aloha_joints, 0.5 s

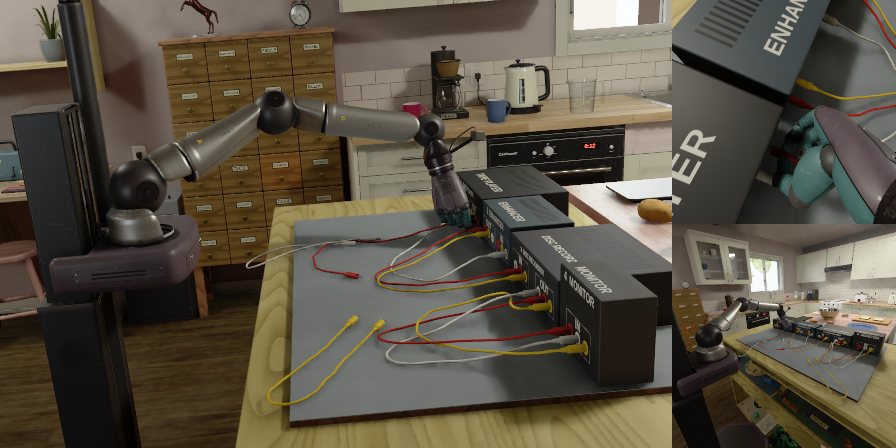R joints -31 72 -49 43 31 65 105, 767 142 41, 31 38 -87, -2 -92 -40, 0, tips 17 36 106, 19 56 108, 6 45 63, -10 43 56, -22 42 51. Torso joints 707. Base. Camera 419 -1499 547, 3 96 -28, 100 -5 -8
[-0.544, 1.252, -0.860, 0.749, 0.548, 1.140, 1.831, 0.00, 0.017, 0.036, 0.106, 0.019, 0.056, 0.108, 0.006, 0.045, 0.063, -0.010, 0.043, 0.056, -0.022, 0.042, 0.051, 0.707, 0.000, 0.000, 0.000]

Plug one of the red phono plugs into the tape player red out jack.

[-0.496, 1.288, -0.857, 0.638, 0.547, 1.189, 1.852, 0.00, 0.020, 0.057, 0.093, 0.023, 0.036, 0.094, 0.006, 0.045, 0.063, -0.011, 0.042, 0.056, -0.021, 0.042, 0.051, 0.707, 0.000, 0.000, 0.000]
